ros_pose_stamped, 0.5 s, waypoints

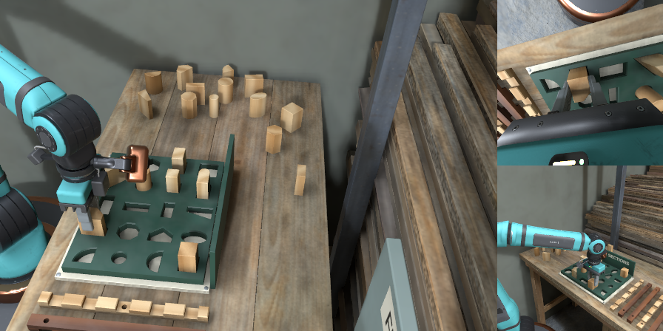R 397 -216 59, 0 0 -100, 5 100 0, 31. Camera 695 -863 791, 0 75 -67, 100 3 4
pose: {position: {x: 0.3968, y: -0.2162, z: 0.0586}, orientation: {x: -0.024, y: -1.000, z: -0.002, w: 0.000}}
gripper: {position: 0.0309}

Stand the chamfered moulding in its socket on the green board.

pose: {position: {x: 0.3965, y: -0.2163, z: 0.0587}, orientation: {x: -0.024, y: -1.000, z: -0.001, w: 0.001}}
gripper: {position: 0.0459}
